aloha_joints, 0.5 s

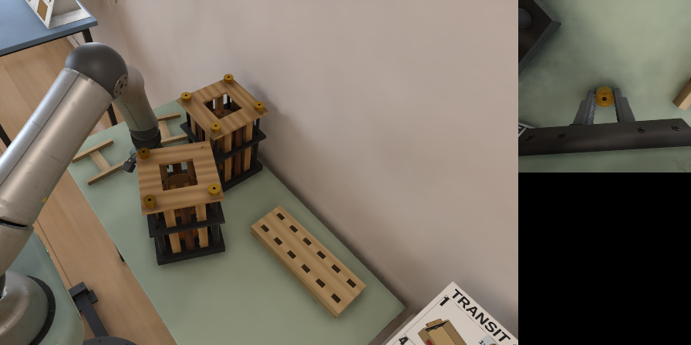R joints -23 62 15 97 -32 26 29, 470 300 16, 0 0 -100, -50 86 0, 27. Torso joints 591. Base. Camera 214 -436 985, 42 46 -78, 78 -62 6
[-0.409, 1.078, 0.264, 1.686, -0.550, 0.454, 0.513, 0.24, 0.591, 0.000, 0.000, 0.000]

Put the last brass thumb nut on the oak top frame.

[-0.398, 1.036, 0.278, 1.707, -0.539, 0.476, 0.505, 0.17, 0.591, 0.000, 0.000, 0.001]
